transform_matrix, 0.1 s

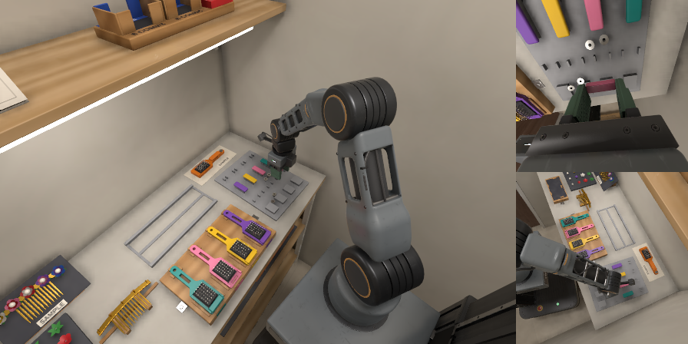R 469 -187 93, 1 -1 -100, 11 -99 1, 42. Base. Camera 89 321 759, 47 -49 -73, -71 -70 1
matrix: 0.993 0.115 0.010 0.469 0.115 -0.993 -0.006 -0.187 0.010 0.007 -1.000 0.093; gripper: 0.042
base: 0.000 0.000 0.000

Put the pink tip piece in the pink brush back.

matrix: 0.992 0.123 0.012 0.448 0.123 -0.992 -0.005 -0.138 0.011 0.007 -1.000 0.093; gripper: 0.032
